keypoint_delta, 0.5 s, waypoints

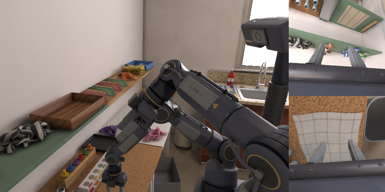R -131 798 823, 1 100 0, 97 -1 -25, 53. L -62 301 550, -67 74 -6, 9 0 -100, 55. Base. Camera 1670, 0 33 94, 100 -1 0

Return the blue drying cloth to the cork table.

R500500500 L494500477476500598560500581 B500500500
